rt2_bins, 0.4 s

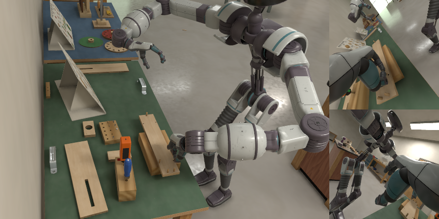R 455 -329 1035, -39 51 -77, -44 63 64, 96, tips 21 0 153, 29 117 155, 6 117 154. L 674 253 896, 12 -10 -99, 21 97 -8, 0, tips 24 -47 133, 27 -69 135, 9 -56 79. Base. Camera 1322 1001 1888, -48 -64 -60, -85 51 13

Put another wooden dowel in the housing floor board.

0 128 128 128 128 128 128 47 128 128 128 128 128 128 128 128 128 128 128 126 129 127 128 255 128 129 128 128 127 128 128 128 129 128 128 128
